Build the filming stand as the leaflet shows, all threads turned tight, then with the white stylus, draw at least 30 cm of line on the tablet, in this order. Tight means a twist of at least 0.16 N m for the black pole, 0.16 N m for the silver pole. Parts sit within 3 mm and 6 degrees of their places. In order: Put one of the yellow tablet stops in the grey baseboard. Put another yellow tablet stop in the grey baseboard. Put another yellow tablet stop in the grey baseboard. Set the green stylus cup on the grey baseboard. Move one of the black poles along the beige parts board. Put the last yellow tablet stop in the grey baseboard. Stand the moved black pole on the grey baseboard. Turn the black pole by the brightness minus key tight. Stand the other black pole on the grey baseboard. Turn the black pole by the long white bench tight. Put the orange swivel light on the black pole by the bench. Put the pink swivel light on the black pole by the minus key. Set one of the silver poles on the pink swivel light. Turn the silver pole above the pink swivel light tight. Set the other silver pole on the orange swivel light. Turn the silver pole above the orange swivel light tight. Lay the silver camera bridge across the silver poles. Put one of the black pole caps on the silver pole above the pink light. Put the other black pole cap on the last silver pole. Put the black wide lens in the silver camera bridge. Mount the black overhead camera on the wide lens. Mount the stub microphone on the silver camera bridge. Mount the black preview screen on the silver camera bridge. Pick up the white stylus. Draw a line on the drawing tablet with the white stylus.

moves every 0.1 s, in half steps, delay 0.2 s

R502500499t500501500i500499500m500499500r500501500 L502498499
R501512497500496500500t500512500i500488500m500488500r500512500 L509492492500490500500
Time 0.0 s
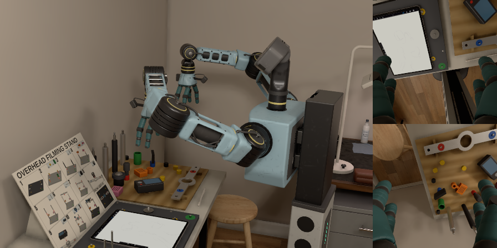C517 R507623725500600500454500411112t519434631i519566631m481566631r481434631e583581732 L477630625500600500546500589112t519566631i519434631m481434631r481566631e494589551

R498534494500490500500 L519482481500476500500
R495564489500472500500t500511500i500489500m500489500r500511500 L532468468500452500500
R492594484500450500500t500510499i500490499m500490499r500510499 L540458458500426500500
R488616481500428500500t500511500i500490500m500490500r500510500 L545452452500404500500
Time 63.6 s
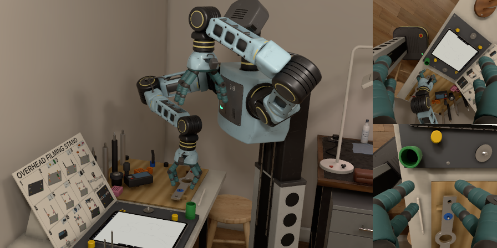C517 R506674631494600500403495524052t518466631i519534631m481532631r481468631e470603694 L515578564500600501405500469112t519566631i519434631m481434631r481566631e571554523

R400412578501488497500
R396414576501490497500
R393418573502490499500
R388422569502488499500
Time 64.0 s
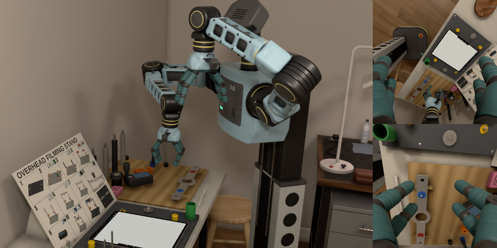C517 R488656646496600499401496516052t518466631i519534631m481533631r481466631e472591717 L515578564500600500405500469112t519566631i519434631m481434631r481566631e571554522

R384426567502488499500
R378430561502488499500
R374436559502488499500
R368446553502488499500
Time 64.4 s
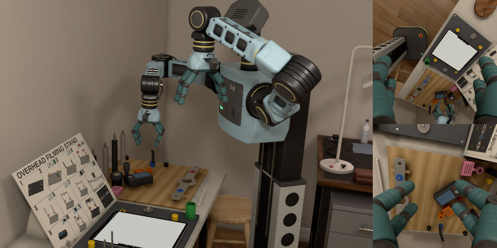C517 R471644657497600499401497510052t518466631i519534631m481533631r481466631e480585733 L515578564500600500405500469112t519566631i519434631m481434631r481566631e571554522

R362456552502490499500
R358476545502490499500
R357498539503488501500
R365532529503488501500e468506449
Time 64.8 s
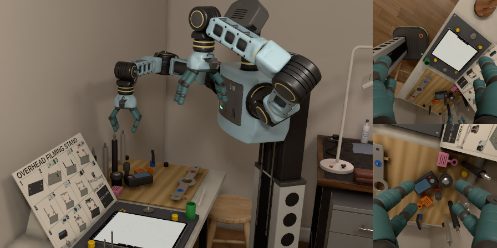C517 R448634667499600499400499504052t518466631i519534631m481533631r481466631e482583736 L515578564500600500405500469112t519566631i519434631m481434631r481566631e571554522

R379566523501488502500e467514445
R407598514501490502500
R435614510501492502500
R464606506501494502500
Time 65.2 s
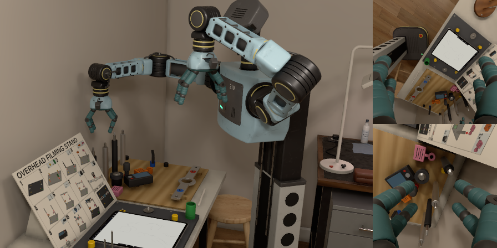C517 R422640673501600500400501496052t518466631i519534631m481533631r481466631e477584728 L515578564500600500405500469112t519566631i519434631m481434631r481566631e571553522

R484584505
R497550502
R501522502499498503500
hold
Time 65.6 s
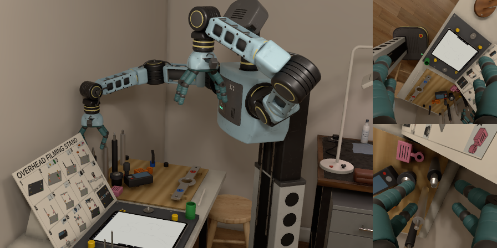C517 R416656674501600500400501493052t518466631i519534631m481533631r481466631e474590722 L515578564500600500405500469112t519566631i519434631m481434631r481566631e571554522

hold
hold
hold
R503526501
R504548500501500502500
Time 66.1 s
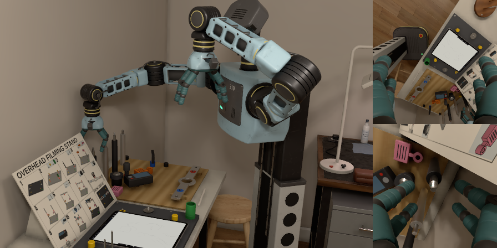C517 R415659674500600500400500492052t518466631i519534631m481533631r481466631e474591722 L515578564500600500405500469112t519566631i519434631m481434631r481566631e571554522

R504556500
R503544501
R503526501
hold
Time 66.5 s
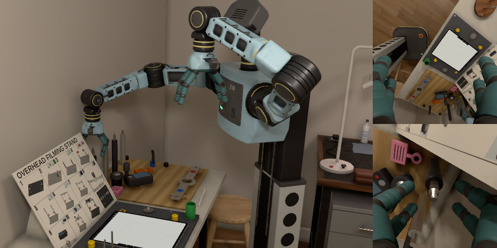C517 R416665674500600501400500492052t518466631i519534631m481533631r481466631e474594721 L515578564500600500405500469112t519566631i519434631m481434631r481566631e571554522

hold
hold
hold
hold
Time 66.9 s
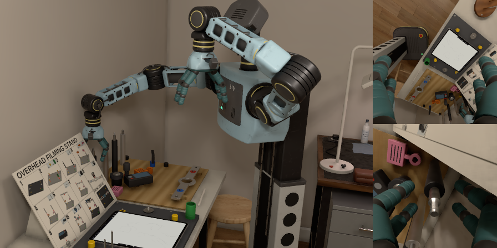C517 R416668674500600501400500492052t518466631i519534631m481533631r481466631e474595721 L515578564500600500405500469112t519566631i519434631m481434631r481566631e571554522

hold
hold
R502498499
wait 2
R503498501
hold
Rt501506500i500494500m500494500r500506500
Rt501512500i500488500m500488500r500512500
R503500501i500488500m500488500r500512500
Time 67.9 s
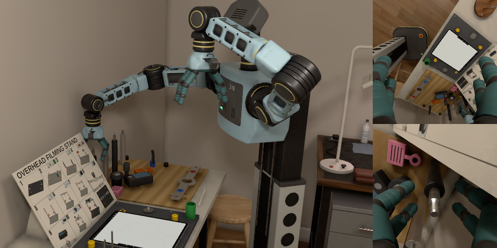C517 R416668674499600501400500492052t518466631i519534631m481533631r481466631e474595721 L515578564500600500405500469112t519566631i519434631m481434631r481566631e571554522

Rt500511500i500488500m500488500r500512500
Rt500511500i500488500m500488500r500512500
R501500502t500503499i500494498m500494498r500506498
Rt500512495i500481492m500481492r500519492
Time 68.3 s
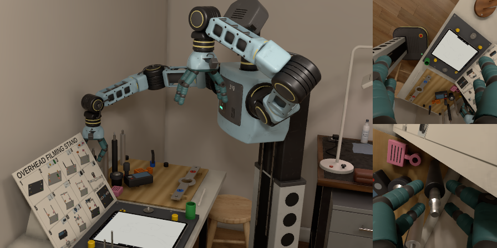C517 R416669674499600501400500492025t519479631i519521631m481520631r481479631e474595721 L515578564500600500405500469112t519566631i519434631m481434631r481566631e571554522

Rt500521489i500466481m500469482r500531482
Rt500528486i500460474m500465476r500536476
Rt500526486m500474481r500526481
R503494501t500527486i500460473m500474481r500527481
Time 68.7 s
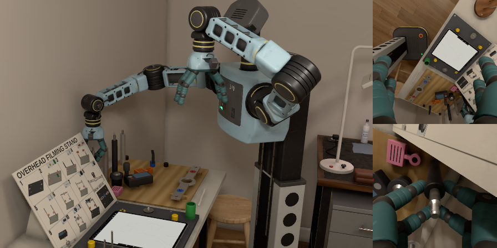C517 R416669674500600501400500492018t519483630i519517630m481505626r481494626e474595721 L515578564500600500405500469112t519566631i519434631m481434631r481566631e571554522

R503474501
R507452500
R523430507
R546422513
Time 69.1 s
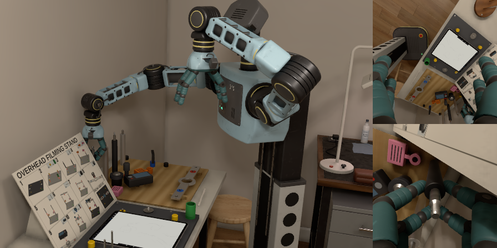C517 R416667674499600501400499492017t519483629i519517630m481505626r481495626e474595721 L515578564500600500405500469112t519566631i519434631m481434631r481566631e571554522

R582432521
R614450522
R636472513
R646492502
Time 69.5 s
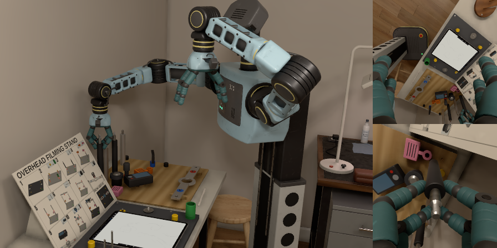C517 R425655676499600500400499492017t519483629i519517630m481505626r481495626e477590729 L515578564500600500405500469112t519566631i519434631m481434631r481566631e571554522

R646508483e533500541
R643518468e520498523
R637526451
R630532436
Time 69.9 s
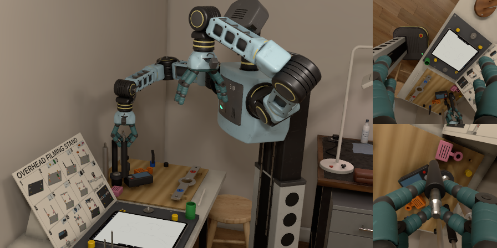C517 R449654675498600501400498492017t519483629i519517630m481505626r481495626e486589741 L515577564500600500405500469112t519566631i519434631m481434631r481566631e571554522

R616540426
R603544423
R576542433
R553536449
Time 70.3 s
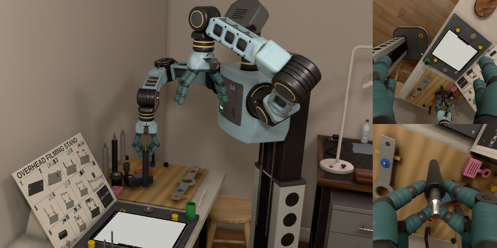C517 R470660664499600501400499492017t519483629i519517630m481505626r481495626e484590739 L515578564500600500405500469112t519566631i519434631m481434631r481566631e571554523

R529522472
hold
hold
hold
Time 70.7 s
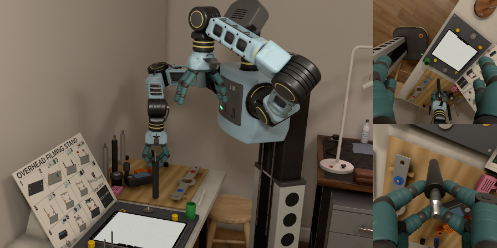C517 R479665655499600501400499492017t519483629i519517630m481505626r481495626e478594730 L515578564500600500405500469112t519566631i519434631m481434631r481566631e571554523

hold
R500510500498500501500
R500518500499500503500
R501520502
